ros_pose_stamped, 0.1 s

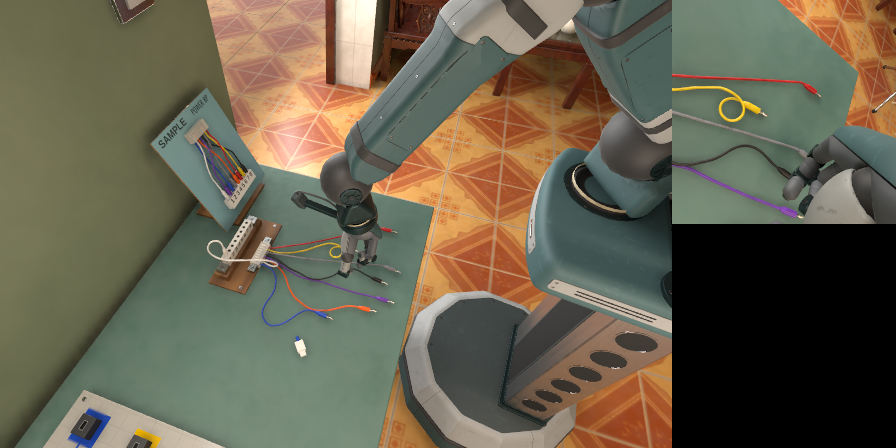R 416 257 84, -6 49 -87, -24 -86 -46, 12, tips 17 28 107, 17 66 108, 6 44 74. Base. Camera 291 617 704, 26 -57 -78, -91 -42 1
pose: {position: {x: 0.4156, y: 0.2571, z: 0.0836}, orientation: {x: -0.961, y: 0.108, z: 0.057, w: 0.246}}
gripper: {position: 0.0118}
thumb: {thumb_x: 0.0172, thumb_y: 0.0280, thumb_z: 0.1067}
index: {index_x: 0.0174, index_y: 0.0658, index_z: 0.1077}
middle: {middle_x: 0.0063, middle_y: 0.0438, middle_z: 0.0741}
base: {forward: 0.0000, left: 0.0000, turn_left: 0.000}

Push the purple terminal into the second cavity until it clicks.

pose: {position: {x: 0.3922, y: 0.2539, z: 0.0708}, orientation: {x: -0.965, y: 0.162, z: 0.093, w: 0.185}}
gripper: {position: 0.0116}
thumb: {thumb_x: 0.0172, thumb_y: 0.0278, thumb_z: 0.1065}
index: {index_x: 0.0172, index_y: 0.0662, index_z: 0.1081}
middle: {middle_x: 0.0062, middle_y: 0.0439, middle_z: 0.0743}
